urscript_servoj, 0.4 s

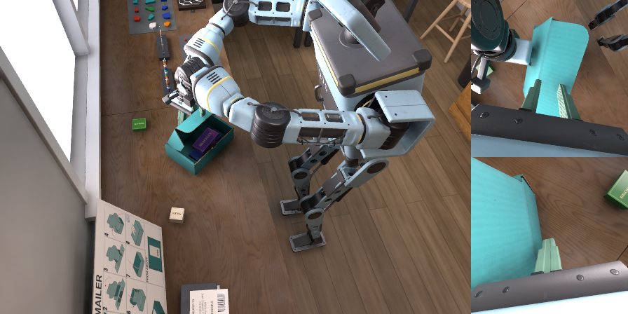R joints 106 26 -116 73 97 -46 1, 608 -149 74, 21 22 -95, 71 -71 -1, 0. L joints 114 -1 -98 59 106 -81 -79, 542 -60 241, -5 -13 -99, -67 74 -7, 30. Torso joints 469. Base. Camera 599 837 1252, -12 -55 -82, -98 18 3
servoj([1.8568, 0.4560, -2.0280, 1.2808, 1.6881, -0.7998, 0.0164]) # right
rq_move(255) # right
servoj([1.9977, -0.0135, -1.7057, 1.0378, 1.8460, -1.4184, -1.3867]) # left
rq_move(184) # left
set_torso([0.469])
set_base([0.000, 0.000, 0.0000])

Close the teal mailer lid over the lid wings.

rq_move(252) # right
servoj([1.9606, -0.0528, -1.7232, 0.9687, 1.8419, -1.4635, -1.4295]) # left
set_base([0.000, 0.000, 0.0001])
